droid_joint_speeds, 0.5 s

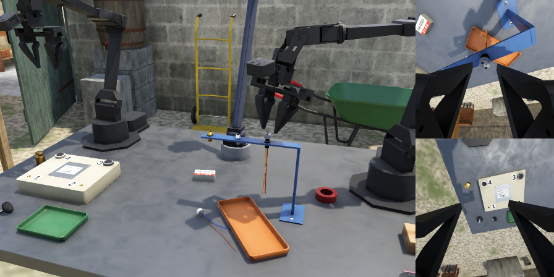R joints -1 -20 91 2 109 1, 300 -467 323, 0 4 -100, 2 100 4, 66. L joints 58 -10 103 -9 71 35, 274 178 223, 27 -16 -95, 43 90 -3, 34. Camera 1029 362 507, -84 -38 -38, -41 91 -1

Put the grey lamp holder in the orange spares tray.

[0.00, 0.00, 0.00, 0.00, 0.00, 0.00, 0.00, -0.02, 0.07, 0.07, -0.01, -0.14, 0.01, 0.56]
